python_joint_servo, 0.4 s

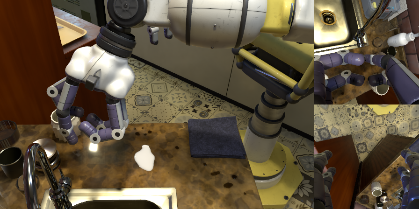R joints 151 22 -118 80 -40 98 131, 649 -187 1068, 0 0 -100, -13 99 0, 202, tips 29 -117 235, 29 116 235, -29 116 235, -29 -116 235. L joints 136 5 -126 61 -68 67 7, 998 103 972, 56 7 -83, 64 -67 38, 0, tips 0 0 235, 29 -18 173, -29 -18 173, -29 18 173. Torso joints 300. Camera 1079 615 1505, -40 -63 -67, -85 53 0
right.servo_j([2.638, 0.382, -2.066, 1.398, -0.699, 1.716, 2.282])
right.gripper.move(0.202)
right.move_thumb(0.029, -0.117, 0.235)
right.move_index(0.029, 0.116, 0.235)
right.move_middle(-0.029, 0.116, 0.235)
right.move_ring(-0.029, -0.116, 0.235)
left.servo_j([2.372, 0.094, -2.198, 1.067, -1.181, 1.163, 0.118])
left.gripper.move(0.000)
left.move_thumb(0.000, 0.000, 0.235)
left.move_index(0.029, -0.018, 0.173)
left.move_middle(-0.029, -0.018, 0.173)
left.move_ring(-0.029, 0.018, 0.173)
torso.move(0.300)

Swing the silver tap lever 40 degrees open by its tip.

right.servo_j([2.639, 0.384, -2.065, 1.398, -0.697, 1.716, 2.283])
left.servo_j([2.316, 0.034, -2.189, 1.005, -1.299, 1.118, 0.247])
torso.move(0.299)
